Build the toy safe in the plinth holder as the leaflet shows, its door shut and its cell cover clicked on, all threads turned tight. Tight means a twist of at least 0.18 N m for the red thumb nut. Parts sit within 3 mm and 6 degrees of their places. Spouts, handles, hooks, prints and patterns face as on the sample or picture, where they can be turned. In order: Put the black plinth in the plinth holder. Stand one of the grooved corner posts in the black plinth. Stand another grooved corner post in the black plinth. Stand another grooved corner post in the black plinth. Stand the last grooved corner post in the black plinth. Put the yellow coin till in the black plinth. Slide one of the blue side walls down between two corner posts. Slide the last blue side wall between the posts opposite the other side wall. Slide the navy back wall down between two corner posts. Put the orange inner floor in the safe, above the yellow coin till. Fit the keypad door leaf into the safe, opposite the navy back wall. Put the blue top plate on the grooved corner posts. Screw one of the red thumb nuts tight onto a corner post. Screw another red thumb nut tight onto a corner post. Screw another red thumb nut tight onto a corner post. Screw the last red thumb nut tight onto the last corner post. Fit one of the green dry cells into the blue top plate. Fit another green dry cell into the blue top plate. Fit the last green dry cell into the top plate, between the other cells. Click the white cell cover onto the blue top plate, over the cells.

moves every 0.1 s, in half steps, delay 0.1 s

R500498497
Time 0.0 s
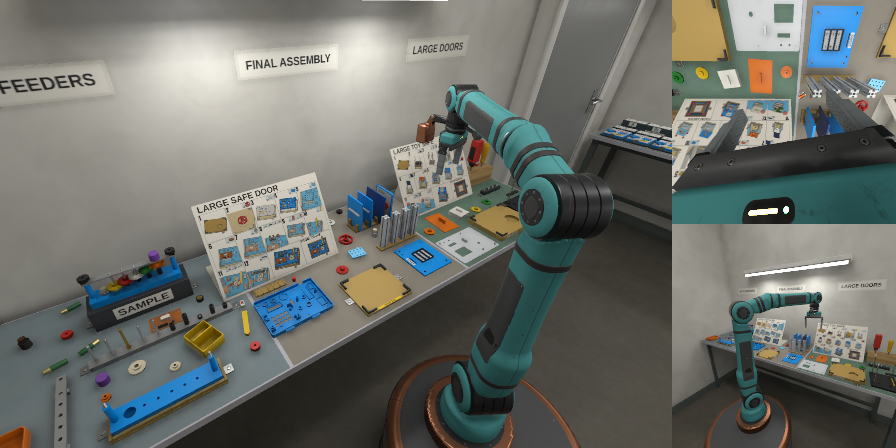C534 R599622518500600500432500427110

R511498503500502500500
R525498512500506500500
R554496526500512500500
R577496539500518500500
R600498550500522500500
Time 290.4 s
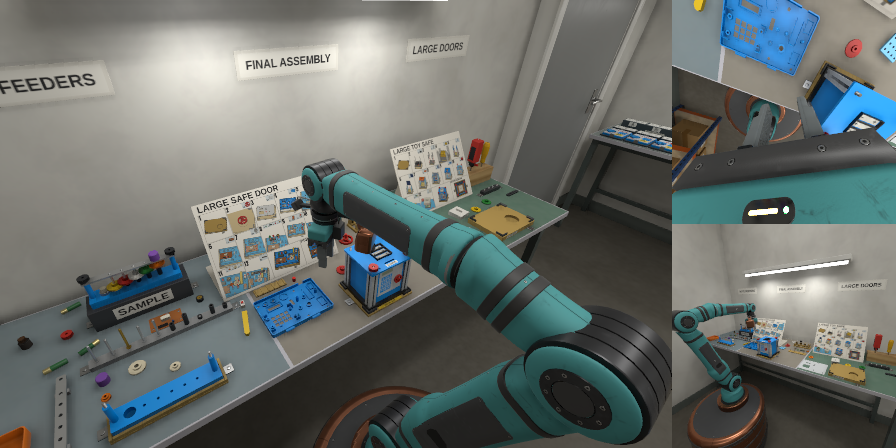C534 R493641417501600500532499595036

R366496483499450501500
R366496483499450501500
R367496482500452503500
R369498483500450503500
R369498483499450501500
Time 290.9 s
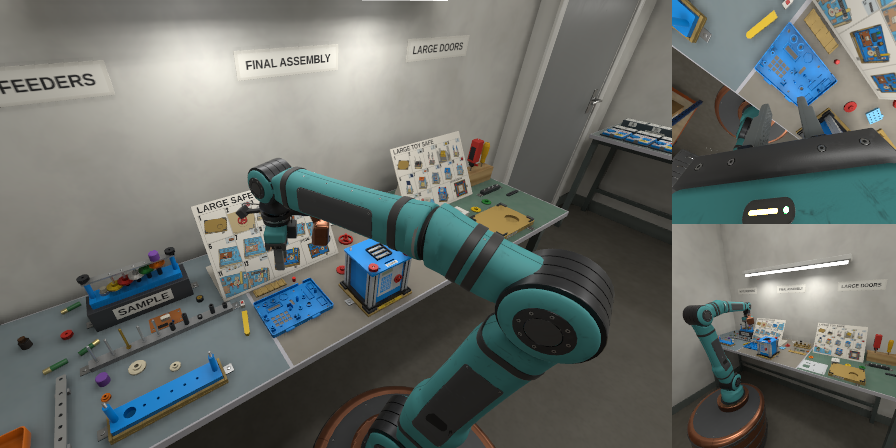C534 R464641414501600500496500600036

R369498483499450501500
R369500483499452501500
R369500483500452503500
R369500483500450503500
R369498483500450503500
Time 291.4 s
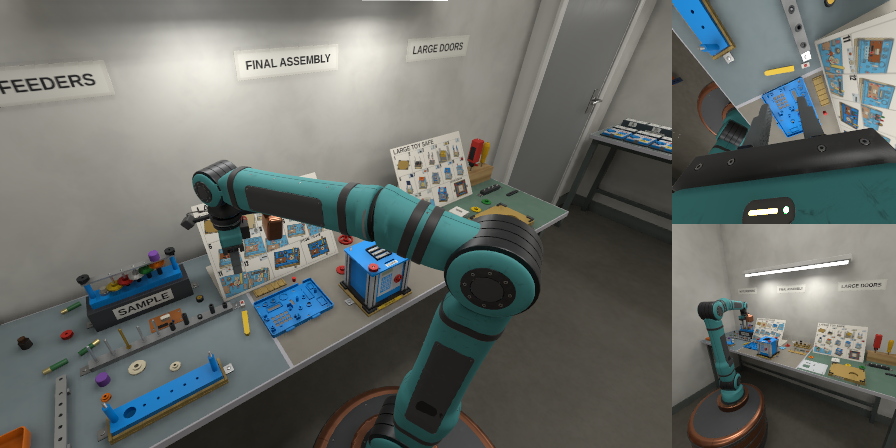C534 R436641410501600500460500592036

R369498483499450501500
R369498483499452501500
R370500485500452500500
R370500485501452501500
R370498485500450503500
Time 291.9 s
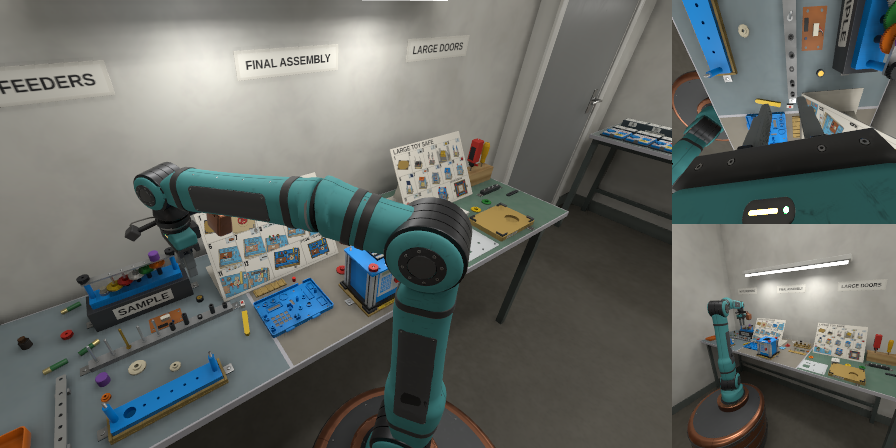C534 R408641406501600500430501572036

R370498485499450501500
R370498485499452501500
R371498486499452501500
R373498485500452503500
R373498485500452503500
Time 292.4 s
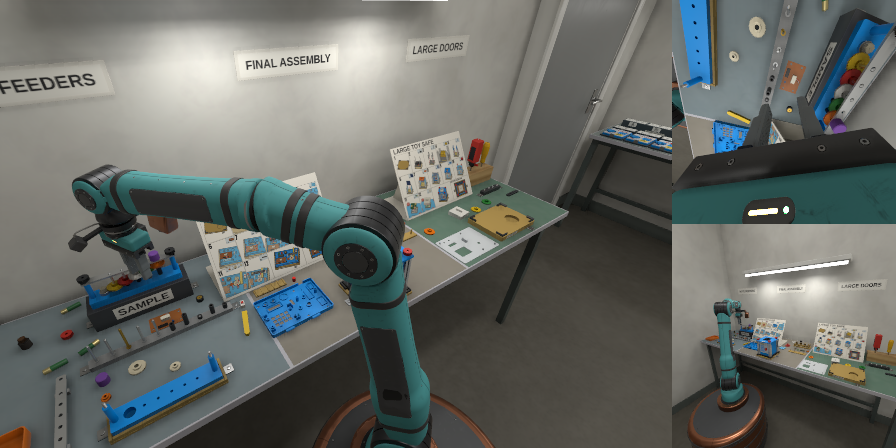C534 R380641403501600500409501542036

R371498483501452501500
R371498486500452500500
R370498485499452501500
R373502485499452501500
R373506485500452503500
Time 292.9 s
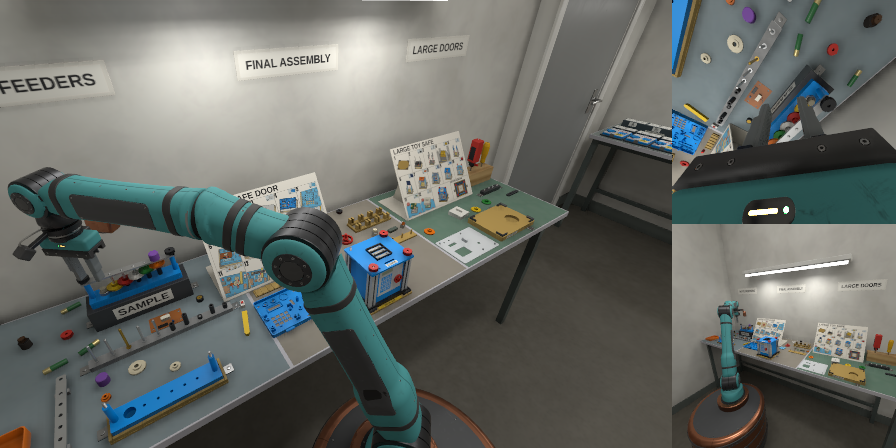C534 R351641399501600500400501507036

R373518485500452500500
R376534485499452501500
R394562489499460501500
R418590491500468503500
R452612494
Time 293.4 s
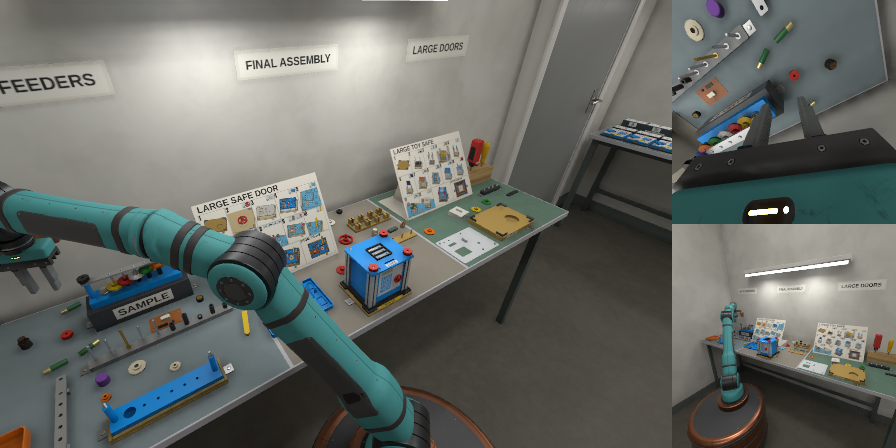C534 R325649396501600500404501473036

R480626497501490501500
R497632500
R503628500
R503606500
R503578500
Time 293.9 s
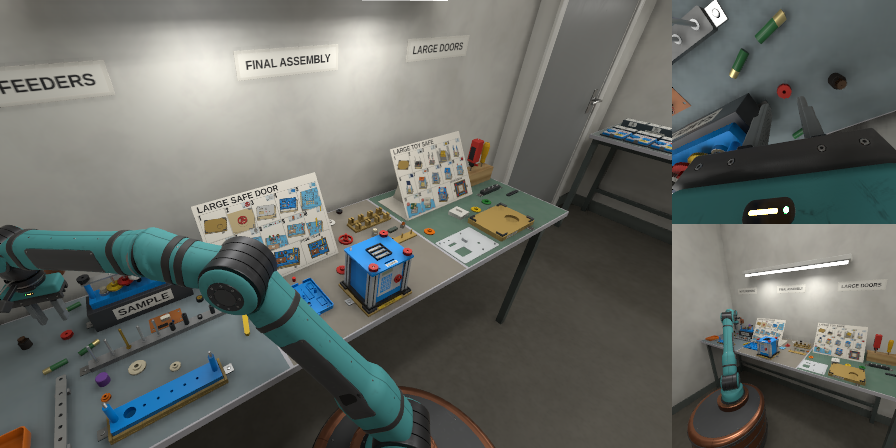C534 R321678395500600500406500467036

R503544500
hold
hold
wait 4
R504496501
hold
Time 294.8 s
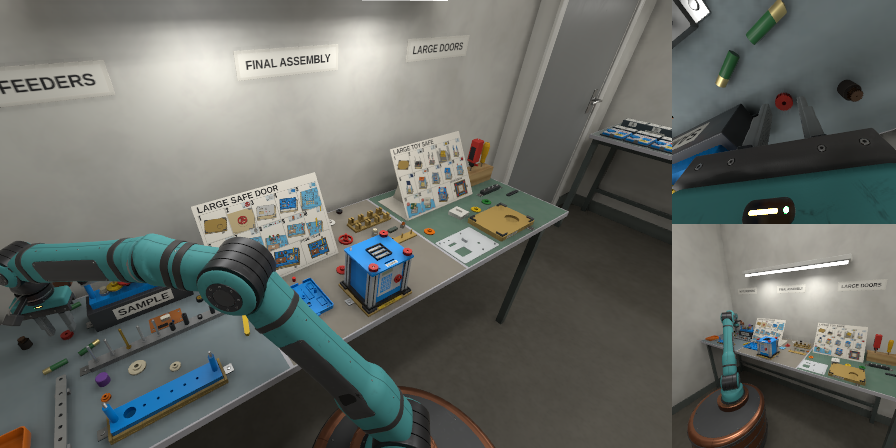C534 R321684395500600500406500467036

hold
R501494501
hold
hold
hold
R501514501
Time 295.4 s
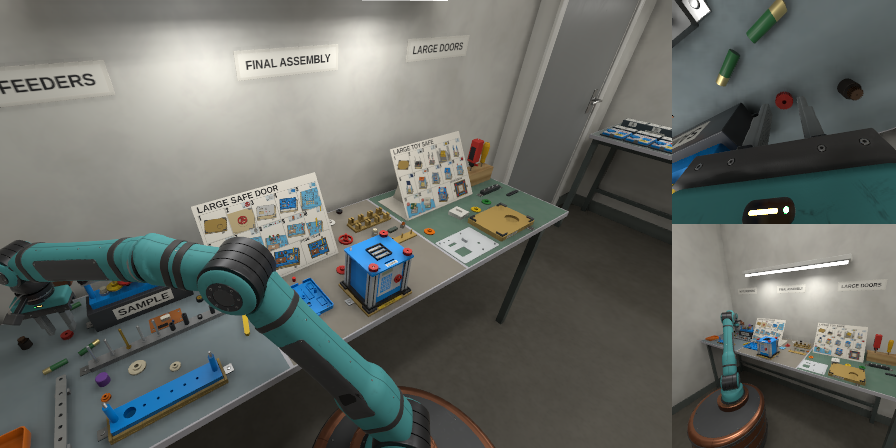C534 R321684396500600500406500467036

R501528501
R501538501
R501532501
R503518500
R503508500
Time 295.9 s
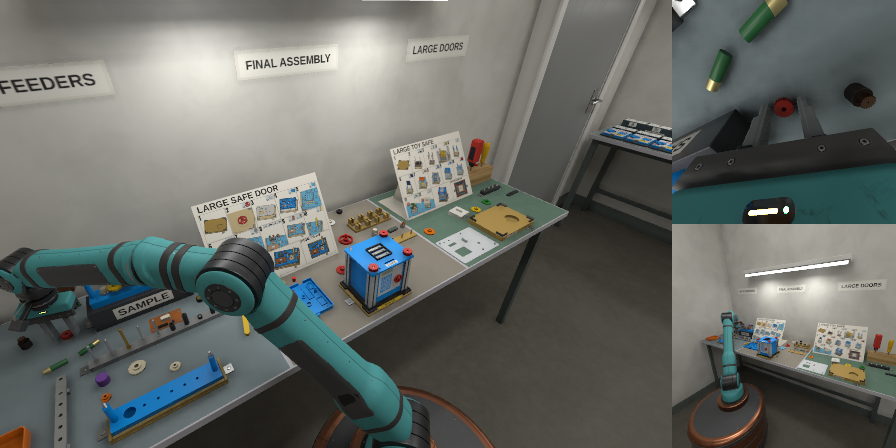C534 R321690396500600500406500467036

R503500500
hold
R503496500499500499464
hold
hold
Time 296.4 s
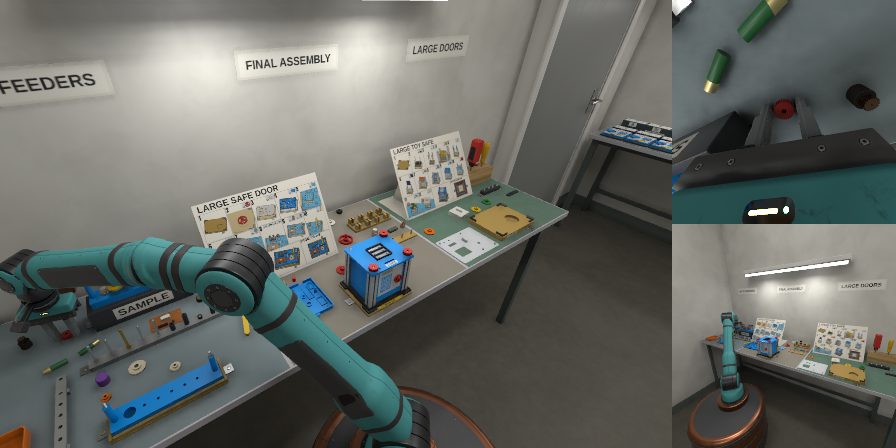C534 R321691396501600500406501467024

hold
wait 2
R503480500
R503458500
R503430500
R503408500
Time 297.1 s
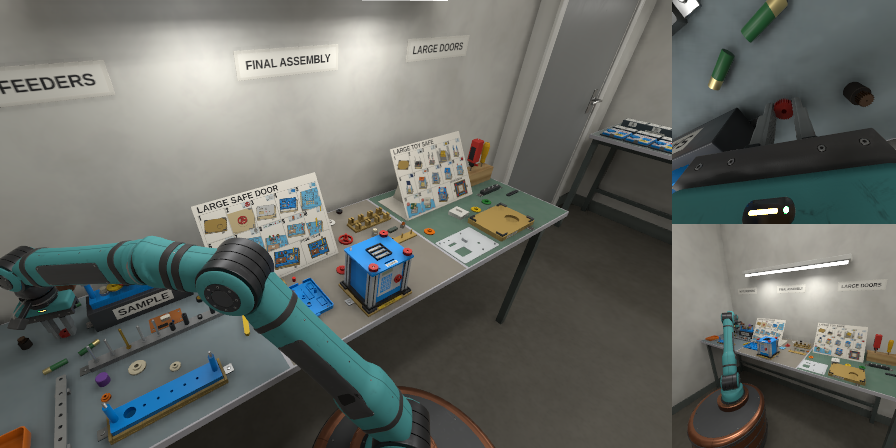C534 R321685396501600500406501467024

R507388501
R511370503500496500500
R518362504499494501500
R527360504499490501500
R540364509500484500500
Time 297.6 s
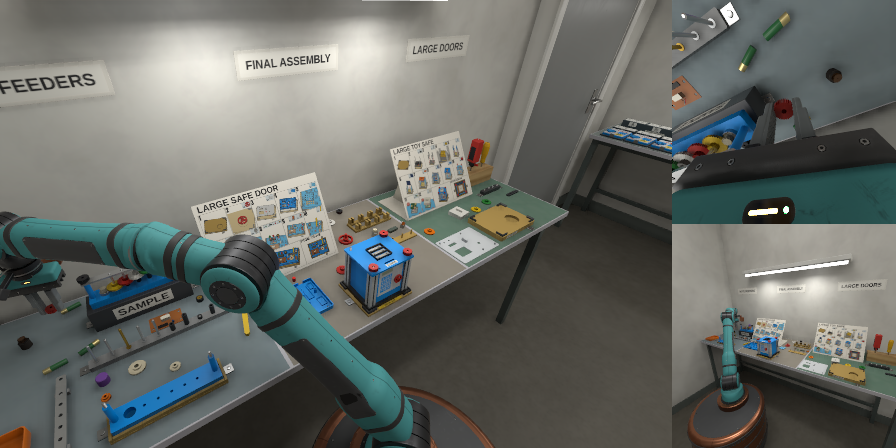C534 R323662396500600500406500465024

R554372512500478500500
R578394516500470500500
R599418521500462500500
R613450526500456500500
R619474529500454500500
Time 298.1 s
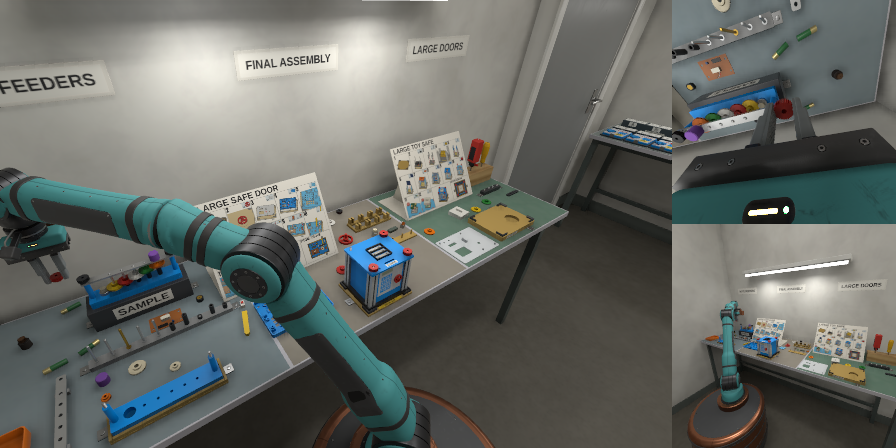C534 R337640400500600500416500446024

R620490528500454500500
R621496527500452500500
R623496528501452501500
R623496528501452501500
R623496528500452500500
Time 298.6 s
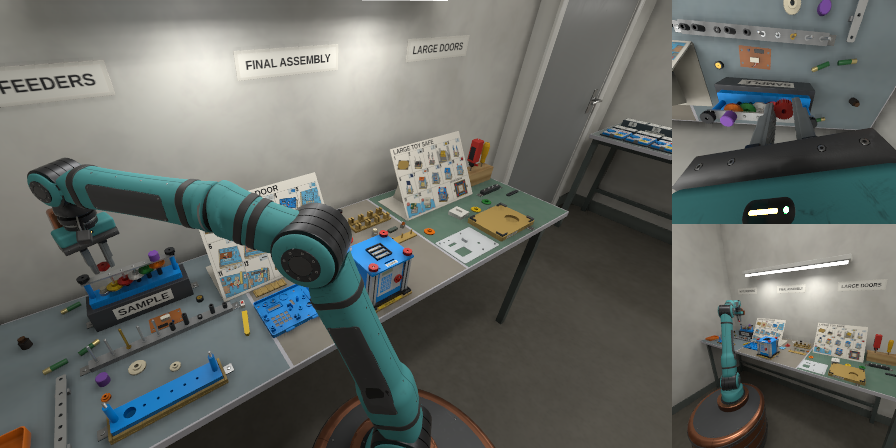C534 R365638407500600500442500418024

R621498527501452499500
R621498527501452499500
R620496528500452500500
R623496528500452500500
R623496528500452500500
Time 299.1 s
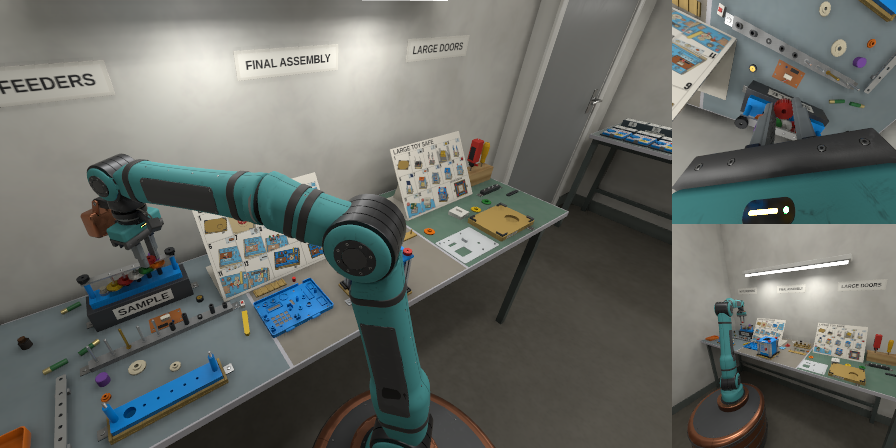C534 R390638413500600500475500403024

R623498528500452500500
R620496528500452500500
R620498528501454499500
R621496527501454499500
R621498527501452499500
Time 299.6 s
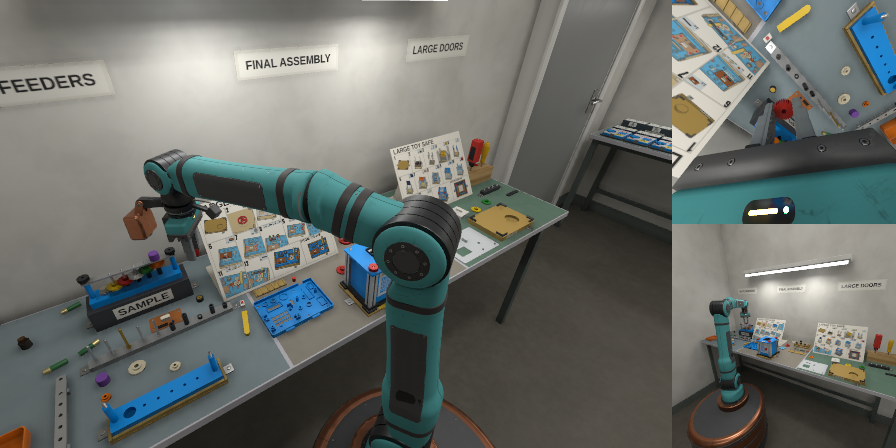C534 R413638419500600500507500400024

R621498527500452500500
R620498528500452500500
R621498527500452500500
R621496527501452499500
R621498527501452499500
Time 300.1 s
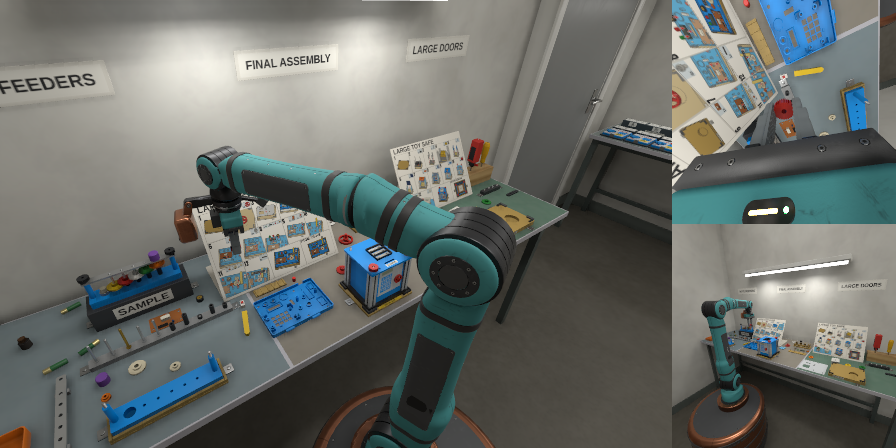C534 R441638426499600500545500410024

R620498528500452497500
R620500528500452497500
R620500528501452499500
R621500527501452499500
R621500527501452499500
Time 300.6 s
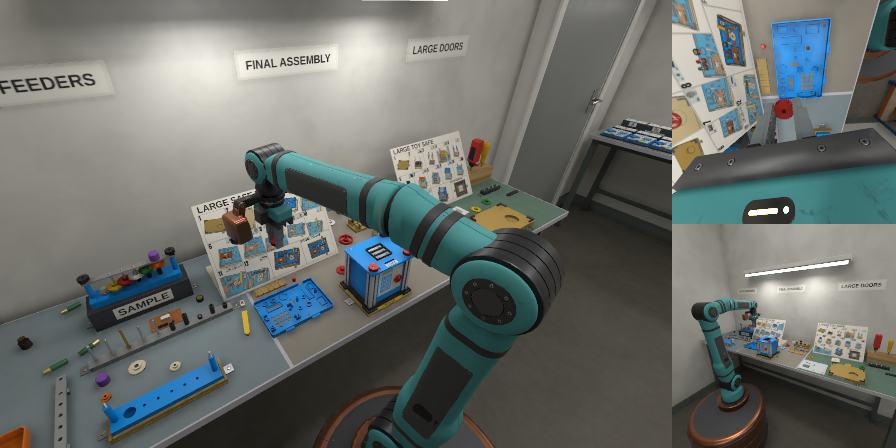C534 R466638432499600500573500432024

R620502528501454499500
R620504528501454499500
R620506528501452499500
R620508528500452497500
R620510528500452497500
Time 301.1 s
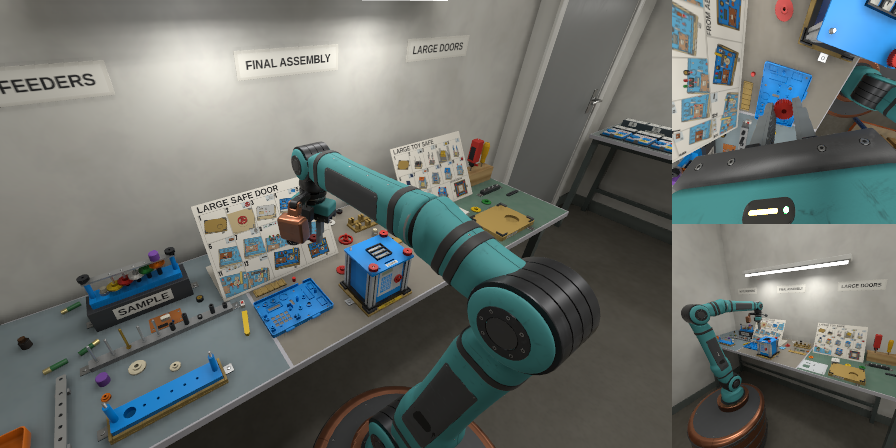C534 R489640438499600500591501459024

R616516526500454497500
R610522524501458499500
R583532519501468499500
R554536512501480499500
R525528506
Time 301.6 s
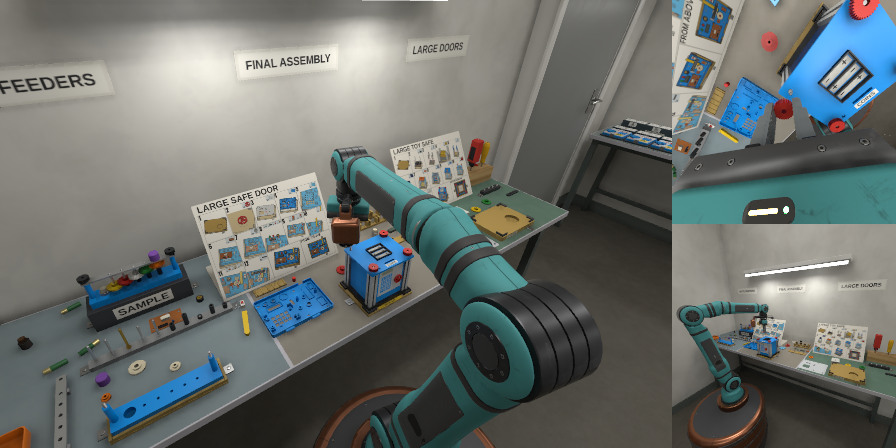C534 R511645443499600500599501488024

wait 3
R501498499
hold
R501498499500498500500
R500500497
hold
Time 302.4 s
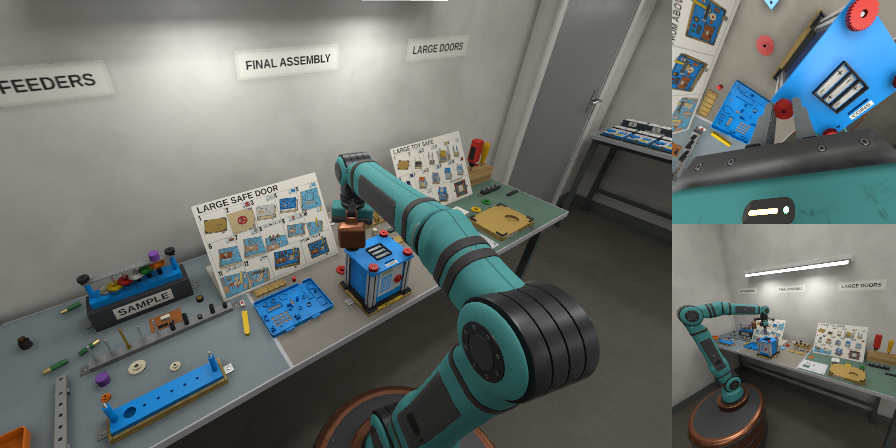C534 R513648444500600500600500490024

hold
hold
R501504499
R501512499
R501516499
R501514499
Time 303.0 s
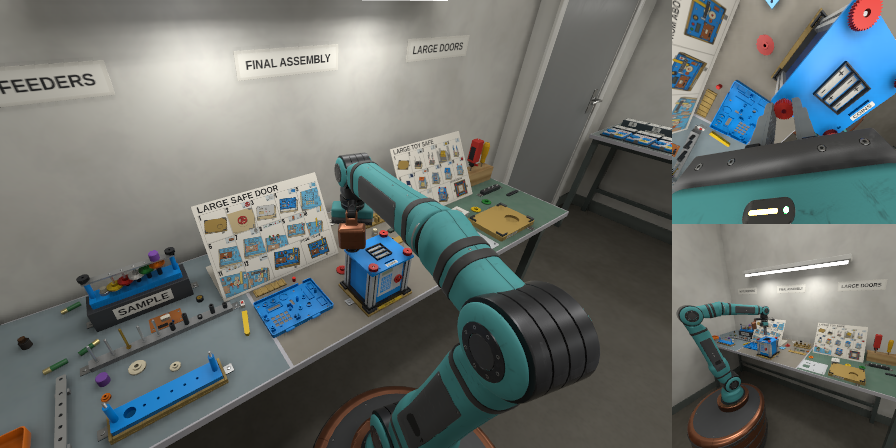C534 R513649444500600500600500491024

R501512499
R501512499
hold
hold
hold
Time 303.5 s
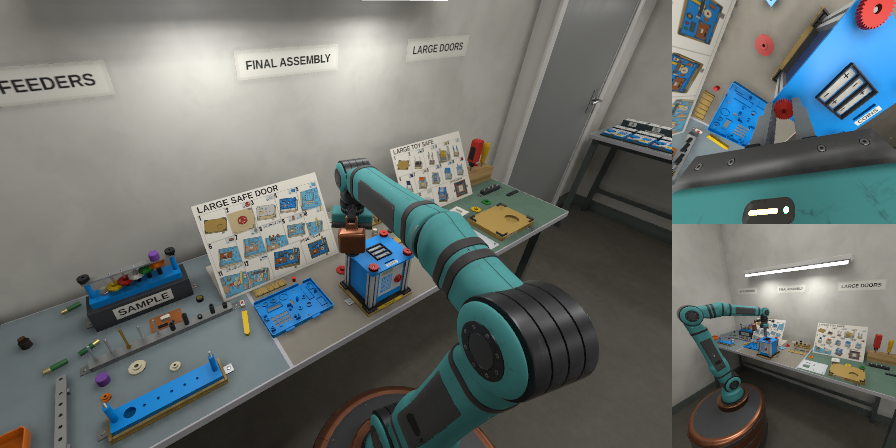C534 R513652444500600500600500491024

hold
R501500499500546500500
R501500499500590500500
R501500499500624500500
R501500499500634500500
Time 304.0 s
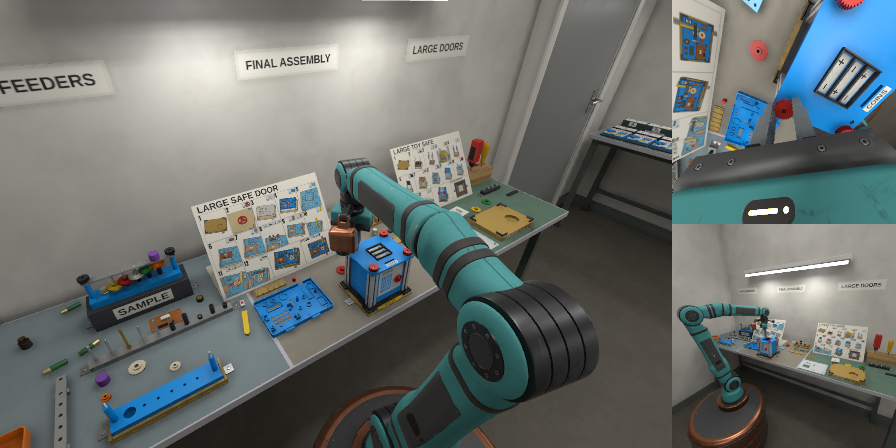C534 R513652444500600500588500453024

R501500499500636500500
R501500499500636500500
R501500499500638500500
R501500499500638500500
R501500499500638500500
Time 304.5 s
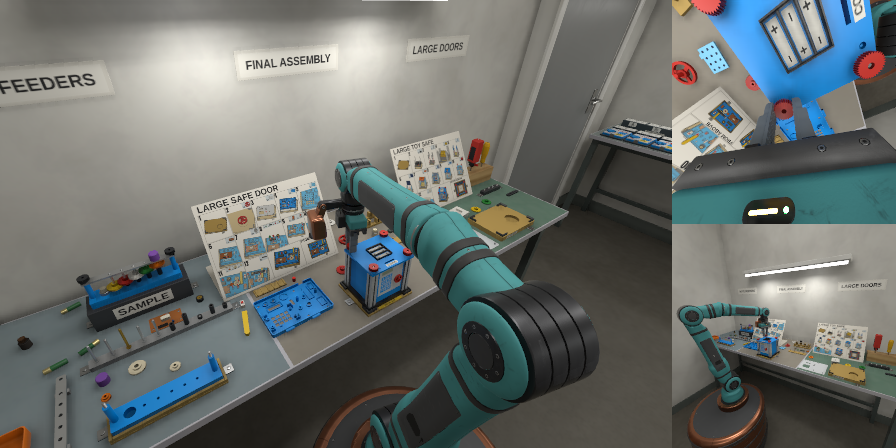C534 R513652444500600500517500402024

R500500500500636500500
R500500500500636500500
R500500500500638500500
R501500499500638500500
R501500499500638500500
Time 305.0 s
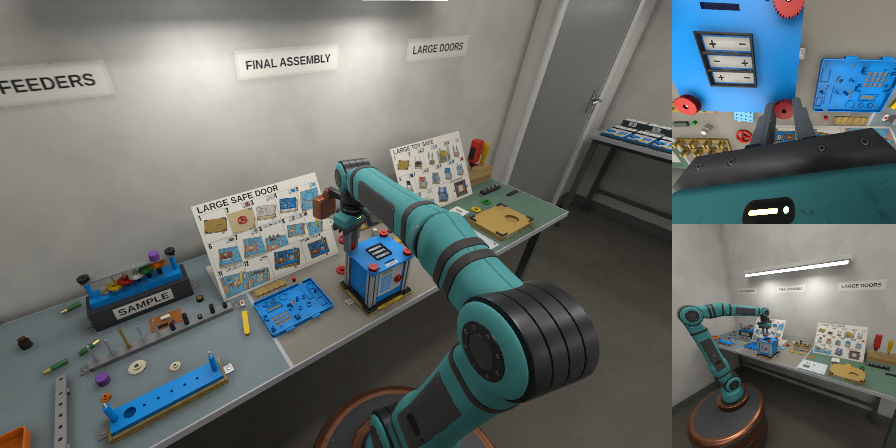C534 R513652444500600500420500441024

R501500499500636500500
R501500499500636500500
R501500499500638500500
R501500499500638500500
R501500499500638500500
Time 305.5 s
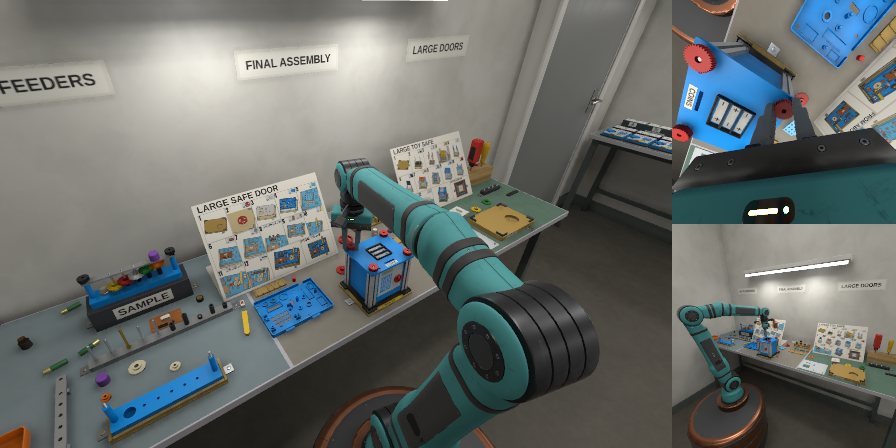C534 R513652444500600500404500527024

R501500499500638500500
R501500499500638500500
R501500499500636500500
R501500499500636500500
R501500499500636500500
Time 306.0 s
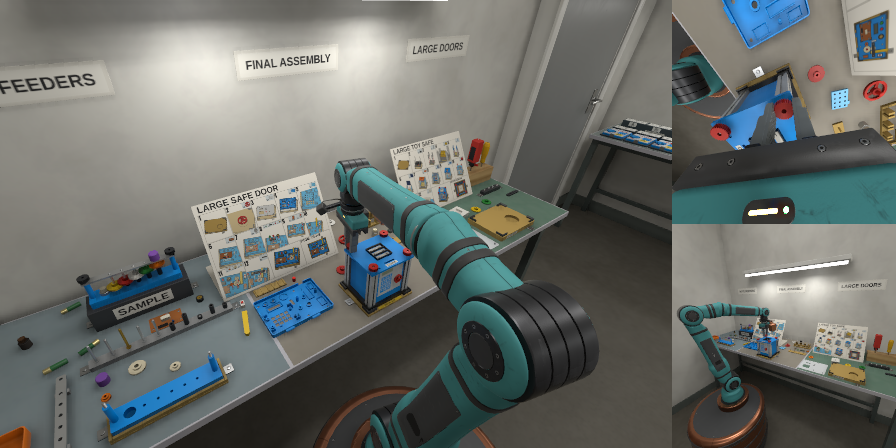C534 R513652444500600500471500596024

R501500499500638500500
R501500499500638500500
R501500499500638500500
R501500499500630500500
R501500499500592500500
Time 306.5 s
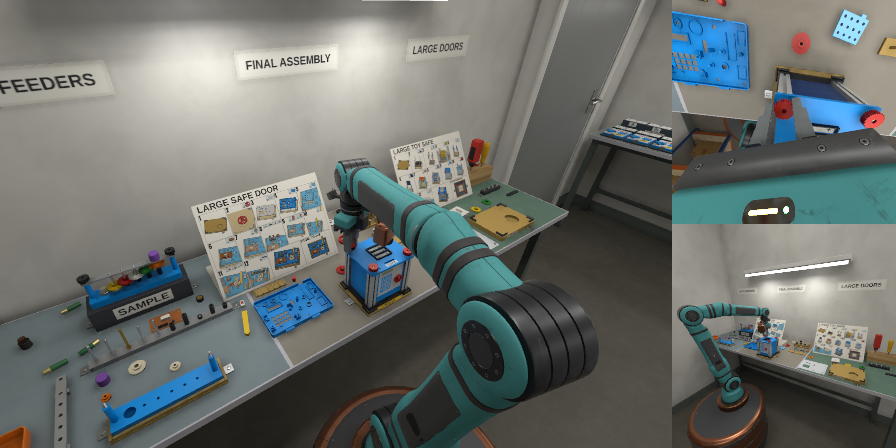C534 R513652444500600500566500575024

hold
R501500499500516500500
hold
hold
hold
R501500499500500500510
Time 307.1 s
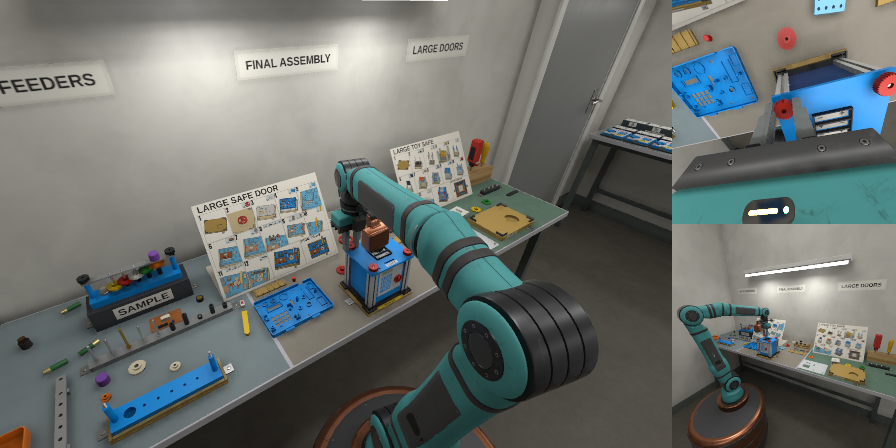C534 R513652444500600500586500552024

R501500499500500500507
hold
hold
R501498499500476500500
R501498499500432500500
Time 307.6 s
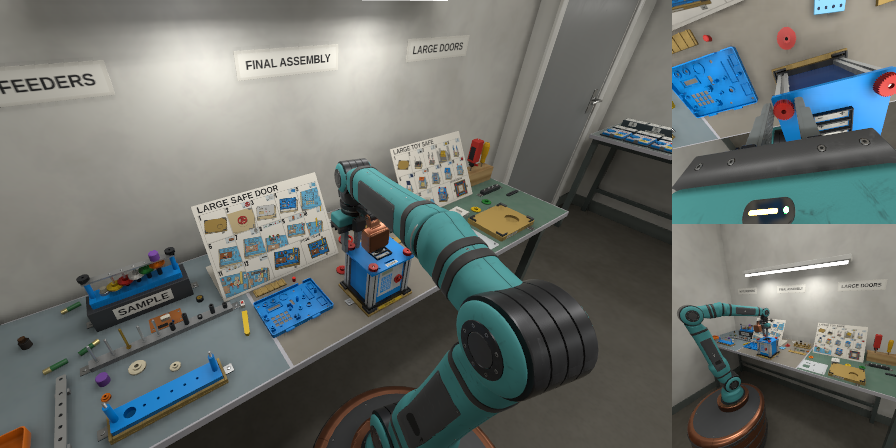C534 R513652444500600500585500552031

R501498499500392500500
R500498497500370500500
R500498497501364501500
R500498497501364501500
R501498499501364501500
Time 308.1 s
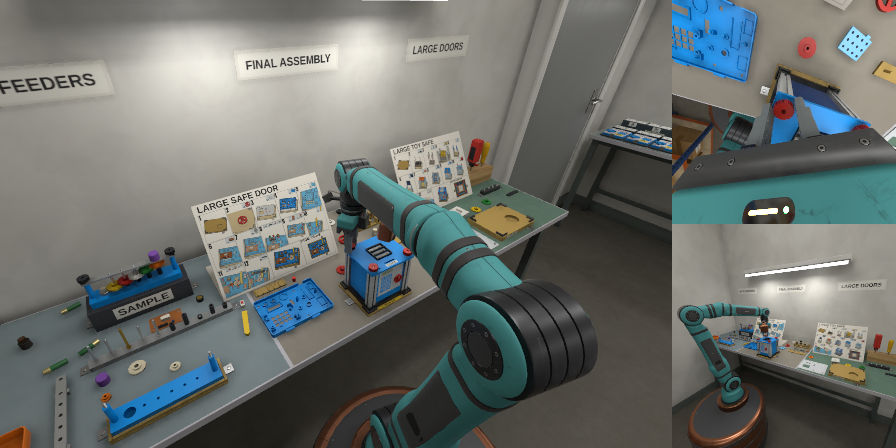C534 R513652444500600499531501595031

R501498499501364499500
R501498499501362499500
R501496499500362500500
R501496499500362500500
R501498499500364500500
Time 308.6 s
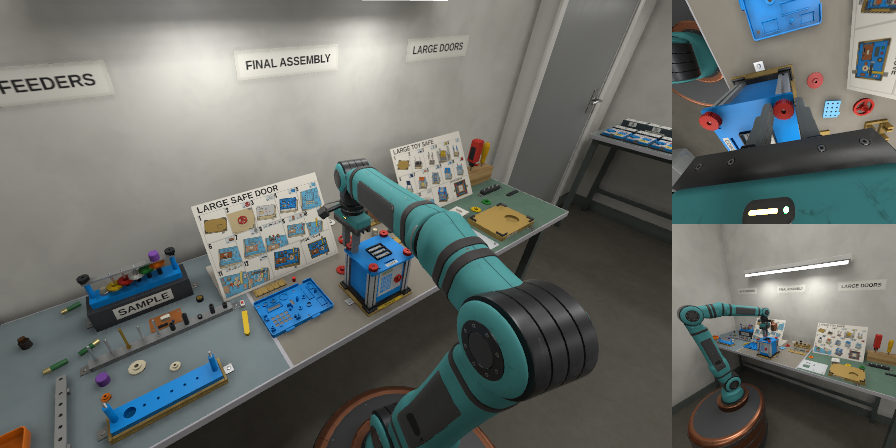C534 R513652444500600500435501576031

R501498499501364501500
R501498499501362501500
R501498499500362500500
R500498497500362500500
R500498497500364500500
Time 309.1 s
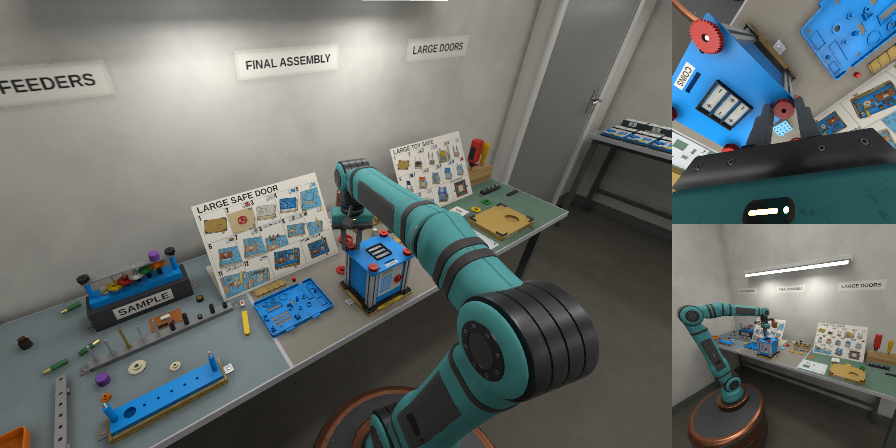C534 R513652444500600500401500485031

R501498499499364501500
R501496499499364501500
R501498499499362501500
R501498499500362500500
R501498499500362500500
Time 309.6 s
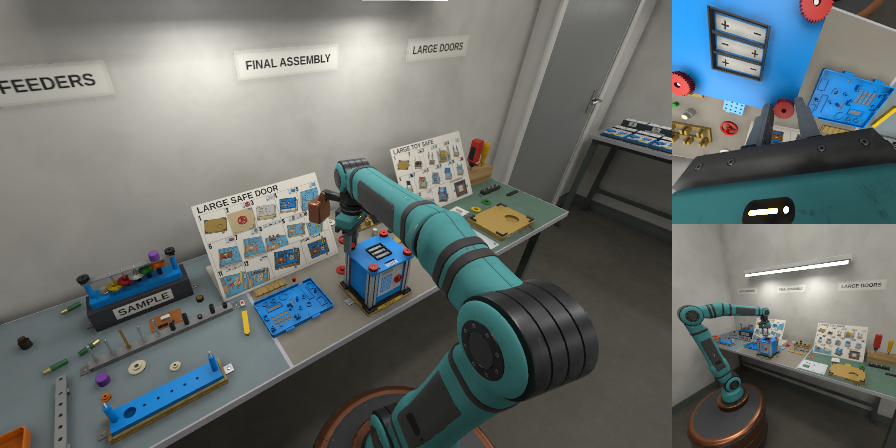C534 R513652444500600500461500408031

R501498499500364500500
R501496499500364500500
R501498499500388500500
R501498499500430500500
hold
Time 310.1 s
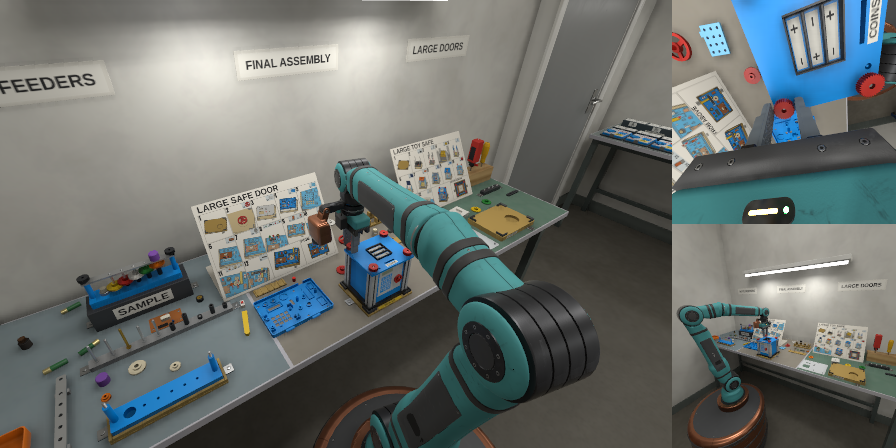C534 R513652444500600500555500417031

hold
R501498499500498500469
hold
hold
hold
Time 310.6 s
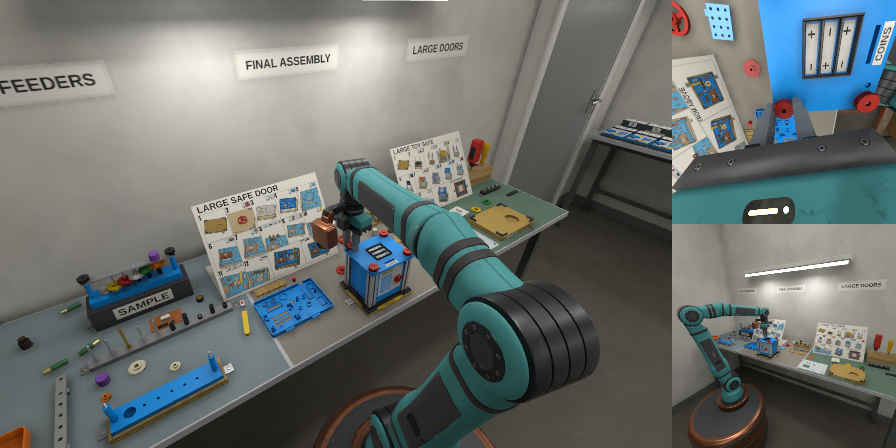C534 R513652444500600500566500425024

R501498499500526500500
R501498499500568500500
R501498499500608500500
R501498499500628500500
R501498499500634500500
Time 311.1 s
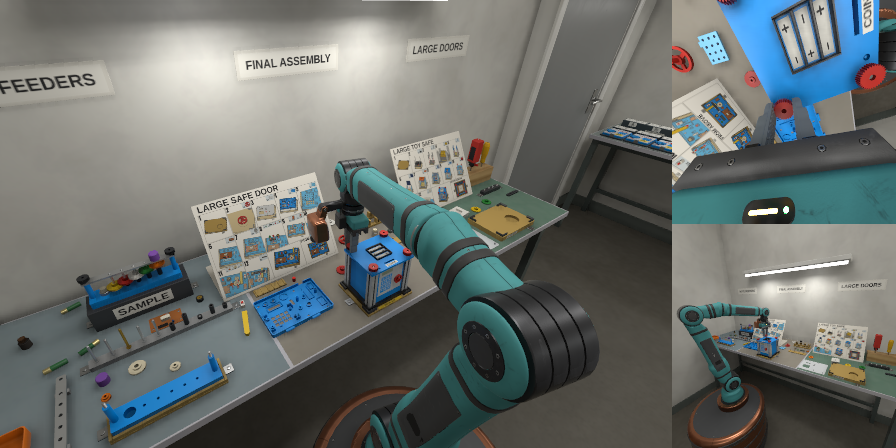C534 R513652444500600500530500405024

R501498499500636500500
R501498499500636500500
R501498499500638500500
R501498499500638500500
R501498499500638500500
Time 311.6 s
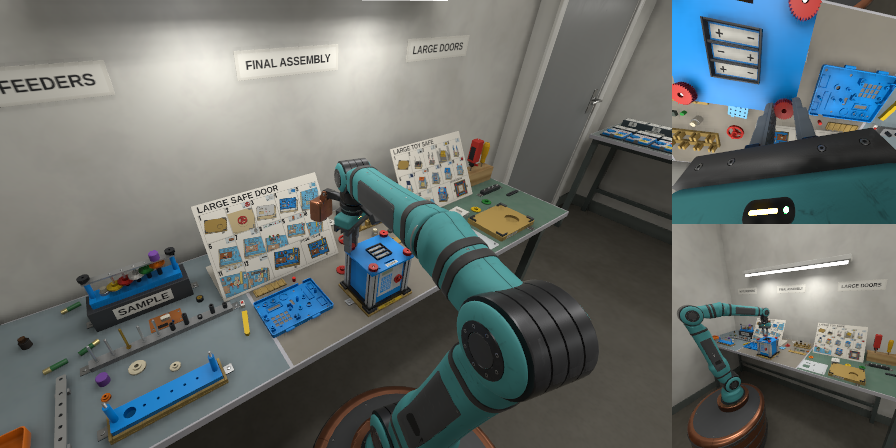C534 R513652444500600500428500431024

R501498499500636500500
R501498499500636500500
R501498499500636500500
R501498499500638500500
R501498499501638499500
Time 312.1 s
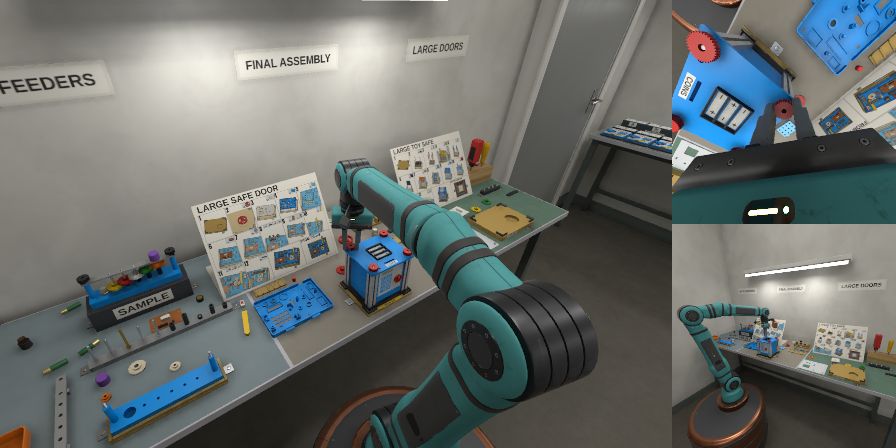C534 R513652444500600499401500515024

R501498499501638499500
R501498499500638500500
R501498499500636500500
R501498499500636500500
R501498499500636500500
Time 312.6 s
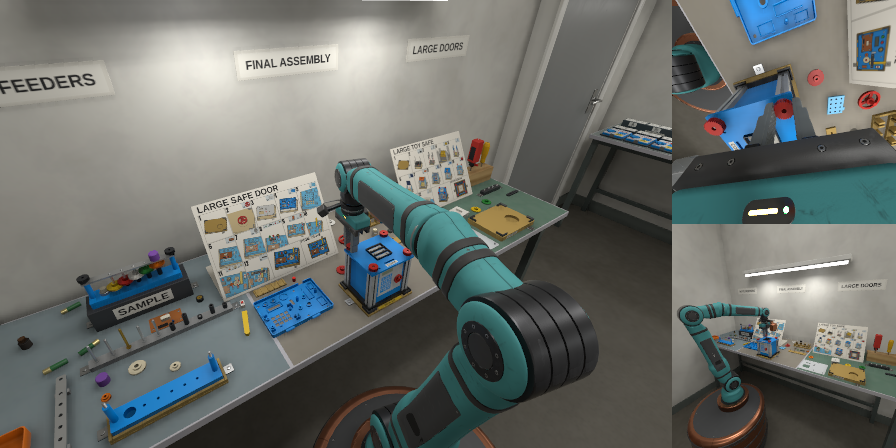C534 R513652444500600500461500592024

R501498499500638500500
R501498499500638500500
R501498499500638500500
R501498499500638500500
R501498499500612500500
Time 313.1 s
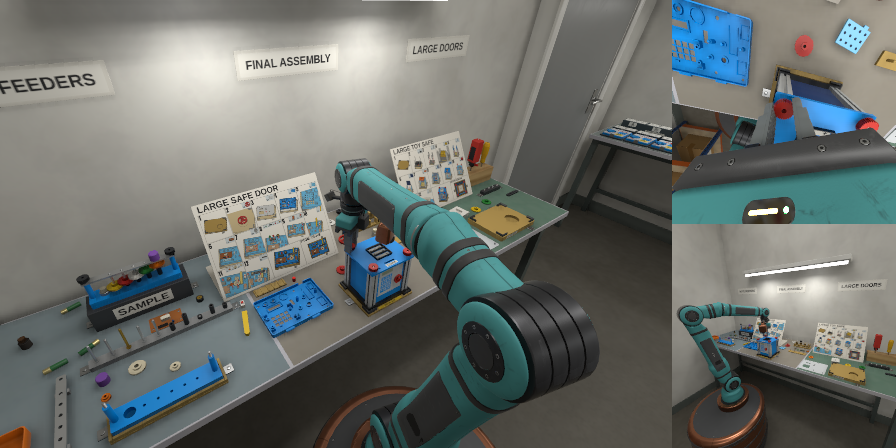C534 R513652444500600500558500582024

R501498499500570500500
hold
hold
hold
hold
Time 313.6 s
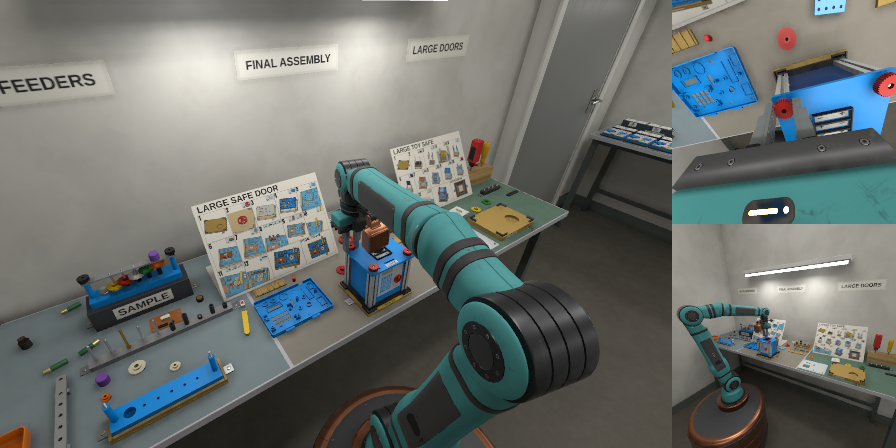C534 R513652444500600500585500552024

R501498499500500500510
R501498499500500500507
hold
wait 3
R501498499500492500500
R501498499500454500500
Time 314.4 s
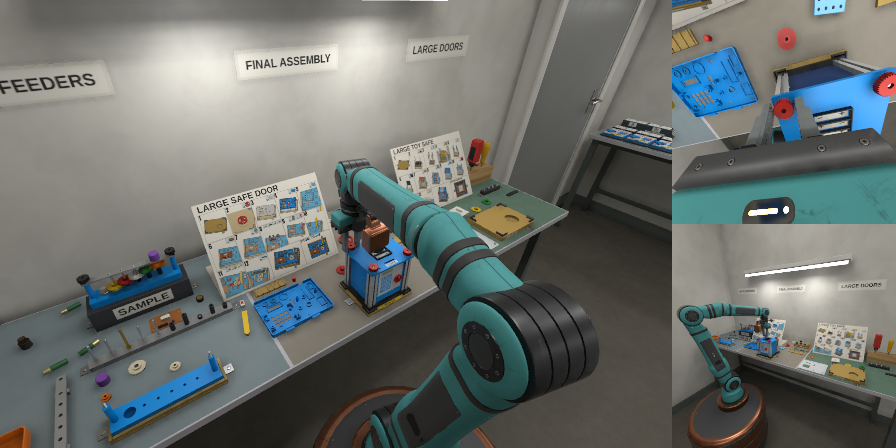C534 R513652444500600500585500553031

R501498499500412500500
R500498497500380500500
R500498497500368500500
R500498497500364500500
R501498499500362500500
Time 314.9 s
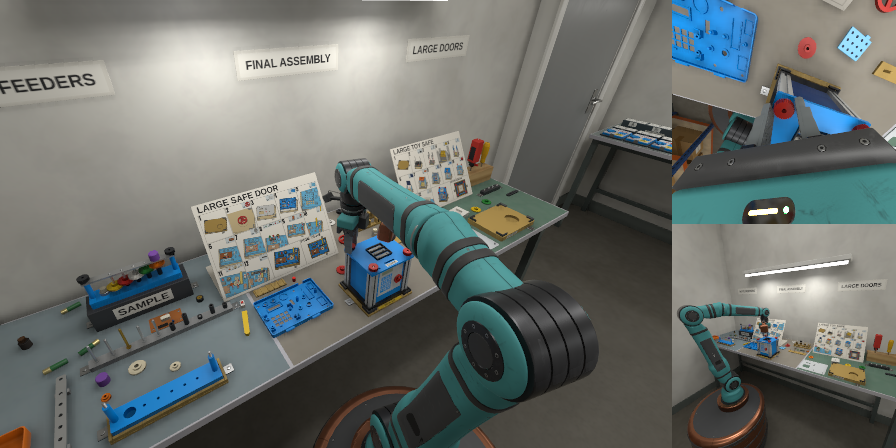C534 R513652444500600499531501595031

R501498499500362500500
R501498499501362501500
R501498499501362501500
R501498499501364501500
R501498499501364499500
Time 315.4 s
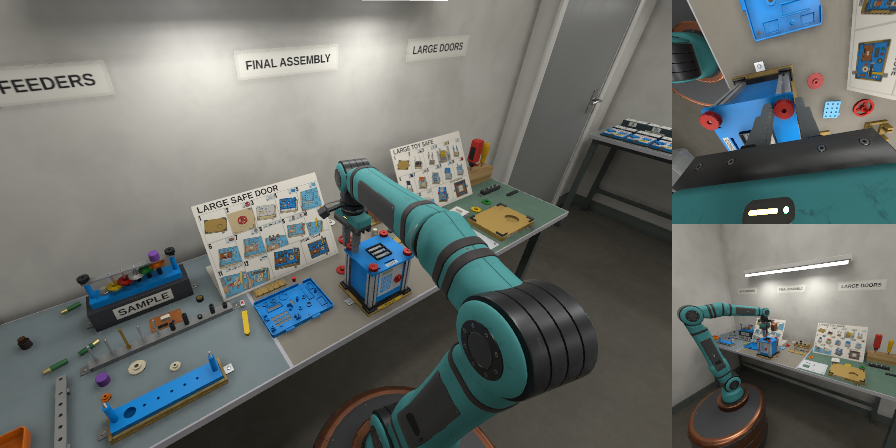C534 R513652444500600499428500569031

R501498499501364499500
R501498499501362501500
R501498499500362503500
R501498499500362500500
R500498497500364500500
